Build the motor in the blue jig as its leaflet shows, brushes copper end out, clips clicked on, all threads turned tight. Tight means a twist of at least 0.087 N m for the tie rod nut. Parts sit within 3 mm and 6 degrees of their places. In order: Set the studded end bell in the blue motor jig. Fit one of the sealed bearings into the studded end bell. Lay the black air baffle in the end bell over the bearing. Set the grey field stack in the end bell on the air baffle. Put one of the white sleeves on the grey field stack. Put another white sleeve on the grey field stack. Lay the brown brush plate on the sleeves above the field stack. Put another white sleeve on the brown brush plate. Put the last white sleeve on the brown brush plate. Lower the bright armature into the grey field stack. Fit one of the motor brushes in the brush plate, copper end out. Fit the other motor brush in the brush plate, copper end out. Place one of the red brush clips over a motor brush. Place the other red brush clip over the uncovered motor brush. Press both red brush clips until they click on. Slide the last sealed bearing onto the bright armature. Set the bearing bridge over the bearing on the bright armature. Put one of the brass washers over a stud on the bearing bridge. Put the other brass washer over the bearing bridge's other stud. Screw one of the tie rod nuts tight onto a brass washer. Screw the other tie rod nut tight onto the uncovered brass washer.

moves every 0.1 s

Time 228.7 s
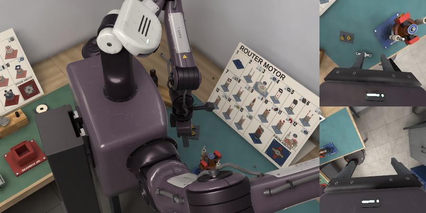C549 R593703326500600500538500407110e518632316 L520780456511599499497500400049e503676521

L481545520499504497540e465554531
L480543520500504497536e456554528
L482538519500504496500e450544522
L487528513e457531515
L493517508500502499500e472519507
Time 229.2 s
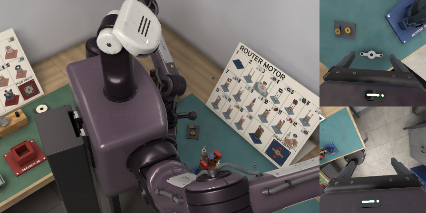C549 R593702327500600500538500408110e518632316 L511804467517599498489499401106e481701534

L497508503
L499502500500500499500
hold
hold
hold
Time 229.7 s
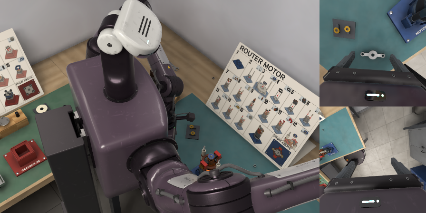C549 R593703326500600500538500407110e518632316 L510806468518598498488500401106e477703535

hold
L499503500
L499508499
L498512499
L498513500
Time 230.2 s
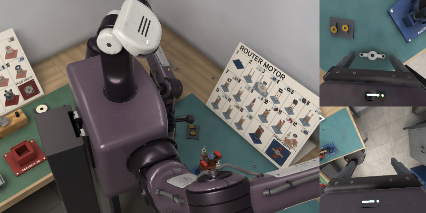C549 R593703326500600500538500407110e518632316 L510809467518598498488500401106e478705534

L499511500
L499508500500500500500
hold
hold
L499499500500500500460
L499500501500500500460
